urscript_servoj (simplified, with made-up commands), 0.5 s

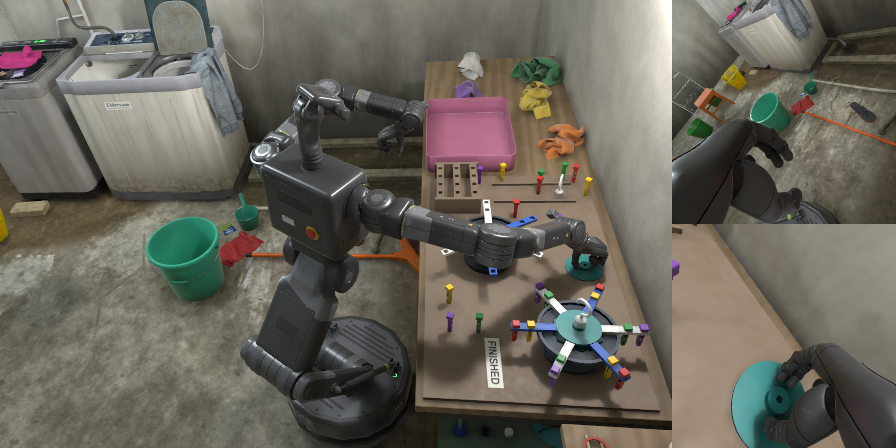R joints 99 83 -120 71 79 -34 31, 450 -678 32, 0 0 -100, 85 -53 0, 43, tips 15 17 124, 24 76 126, 6 76 125, -10 40 66, -22 39 59. L joints 106 6 -105 79 95 -115 163, 475 72 166, 0 1 -100, 8 -100 -1, 33, tips 15 -23 124, 24 -71 125, 6 -71 125, -10 -40 66, -21 -39 60. Torso joints 283. Base. Camera -872 -996 1352, 52 55 -66, 65 -75 -12
right: servoj([1.7294, 1.4451, -2.0887, 1.2367, 1.3844, -0.5958, 0.5384])
right: rq_move(140)
right: set_thumb([0.015, 0.017, 0.124])
right: set_index([0.024, 0.076, 0.126])
right: set_middle([0.006, 0.076, 0.125])
right: set_ring([-0.010, 0.040, 0.066])
right: set_little([-0.022, 0.039, 0.059])
left: servoj([1.8434, 0.1132, -1.8306, 1.3790, 1.6537, -2.0159, 2.8377])
left: rq_move(169)
left: set_thumb([0.015, -0.023, 0.124])
left: set_index([0.024, -0.071, 0.125])
left: set_middle([0.006, -0.071, 0.125])
left: set_ring([-0.010, -0.040, 0.066])
left: set_little([-0.021, -0.039, 0.060])
set_torso([0.283])
set_base([0.000, 0.000, 0.0000])

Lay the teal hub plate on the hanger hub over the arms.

right: servoj([1.7275, 1.4427, -2.0892, 1.2334, 1.3871, -0.5937, 0.5370])
right: rq_move(174)
right: set_thumb([0.015, 0.024, 0.124])
right: set_index([0.024, 0.067, 0.126])
right: set_middle([0.006, 0.069, 0.125])
right: set_little([-0.021, 0.039, 0.059])
left: rq_move(168)
left: set_index([0.024, -0.070, 0.125])
left: set_ring([-0.010, -0.040, 0.065])
left: set_little([-0.022, -0.039, 0.059])
set_base([0.000, 0.000, 0.0004])
